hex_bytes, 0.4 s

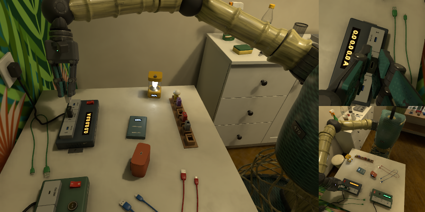R -265 373 517, 6 88 -46, -99 -1 -15, 13. Base. Camera 517, 4 63 78, 100 -6 0

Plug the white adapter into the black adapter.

7E983F8A5800800800FFF800800800
